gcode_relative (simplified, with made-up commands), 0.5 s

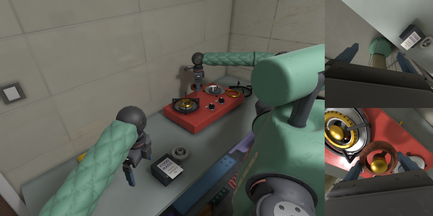R 528 -746 195, 0 -1 -100, 32 -95 1, 99. L 486 145 319, 0 0 -100, 0 -100 0, 110. Base. Camera 193 522 863, 38 -75 -54, -91 -40 -7

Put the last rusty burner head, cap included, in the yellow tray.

T1 G91 G1 X60.5 Y102.3 Z0.3 A0.0 B0.0 C0.0 S89.4
T2 G91 G1 X0.4 Y0.2 Z-0.2
